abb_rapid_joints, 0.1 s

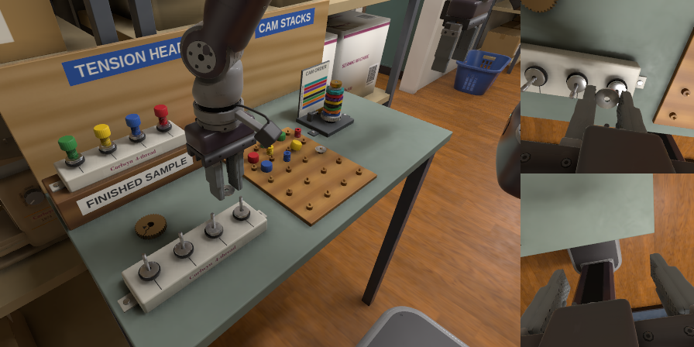R joints -6 7 18 128 0 27 6, 331 -159 212, 0 0 -100, 0 -100 0, 94. L joints 30 37 26 85 1 32 -31, 426 400 105, -1 -1 -100, -1 -100 1, 27. Torso joints 831. Base. Camera 87 637 454, 58 -53 -62, -67 -74 1
T_ROB_R: MoveAbsJ [-6.1,6.8,18.4,127.8,0.1,27.1,6.0], vmax, fine, tool0;
T_ROB_R: g_MoveTo 94.0;
T_ROB_L: MoveAbsJ [30.2,37.1,25.9,85.4,0.5,32.2,-31.5], vmax, fine, tool0;
T_ROB_L: g_MoveTo 26.9;
Set_torso [830.6];
Set_base [0.0,0.0,0.0];

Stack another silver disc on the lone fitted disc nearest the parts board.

T_ROB_R: MoveAbsJ [-6.1,6.7,18.4,127.8,0.0,27.1,6.1], vmax, fine, tool0;
T_ROB_L: MoveAbsJ [36.8,41.2,23.5,80.0,-0.5,35.8,-37.2], vmax, fine, tool0;
T_ROB_L: g_MoveTo 20.3;
Set_base [-0.2,0.0,0.0];
